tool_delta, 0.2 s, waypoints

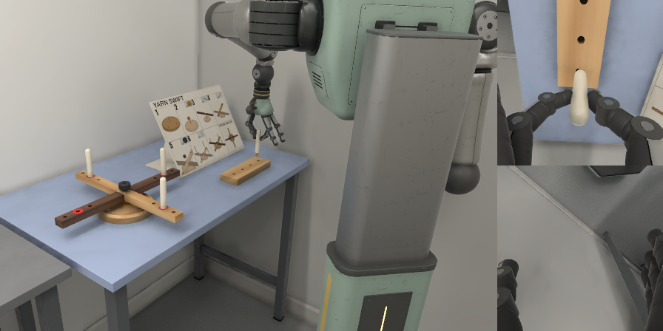R 473 573 1327, 0 100 1, -98 0 -18, 126, tips 0 -75 145, 23 74 147, 0 74 147, -23 74 147. L 62 519 1503, -1 100 0, -83 -1 56, 10, tips 0 14 144, 23 -88 141, 0 -13 146, -23 -90 139. Base. Camera 1477, 2 39 92, 100 -5 0

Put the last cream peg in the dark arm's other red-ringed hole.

R500500500 L538507478500500500490t500475487i500499499m500538476r500507504 B500500500
